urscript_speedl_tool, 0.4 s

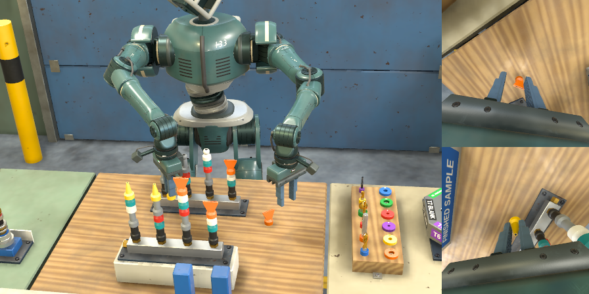R -207 1059 1554, -1 100 0, -46 -1 89, 15. L 130 1074 1506, -1 100 0, -78 -1 -63, 36. Base. Camera 1179, -3 51 86, 100 6 0

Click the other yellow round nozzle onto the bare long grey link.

speedl(in_tool([-0.089, 0.065, -0.215, 0.00, 0.00, 0.00]), a=5) # right
rq_move(226) # right
speedl(in_tool([0.000, 0.000, 0.000, 0.00, 0.00, 0.00]), a=5) # left
rq_move(172) # left
set_base([0.000, 0.000, 0.000])
